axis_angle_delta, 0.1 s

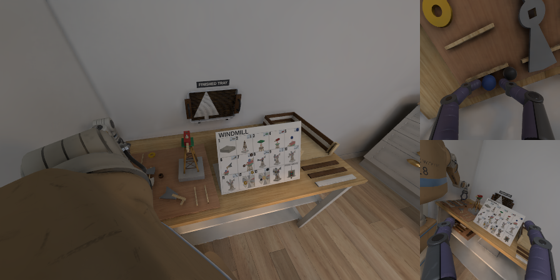R 382 -259 368, 5 100 -7, 95 -2 30, 126, tips 0 -74 146, 0 74 147. L 67 772 32, 0 0 -100, -78 -63 0, 32, tips 0 25 146, 0 -24 147. Base. Head 48 41. Camera 75 64 634, 50 56 -66, 74 -67 0

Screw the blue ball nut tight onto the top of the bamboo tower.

right position: 0.0 0.0 0.0; rotation: 0.96 0.27 0.04 0.1
left position: 0.0 0.0 -0.2; rotation: 0.91 -0.24 -0.34 0.1; gripper: 3.2; thumb: 0.0 0.0 0.0; index: 0.0 0.0 0.0
base: 0.0 0.0 0.0
